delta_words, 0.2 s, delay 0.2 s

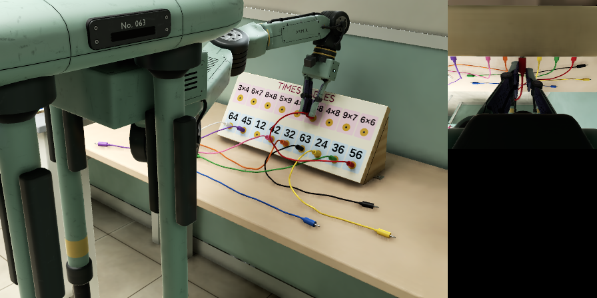R 255 470 1363, -21 94 -26, 77 0 -63, 13. Base. Camera 636, 1 40 92, 100 -3 0

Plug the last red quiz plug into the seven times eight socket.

R right 7 down 7 away 8 tipaway 0 close 13 B500500500
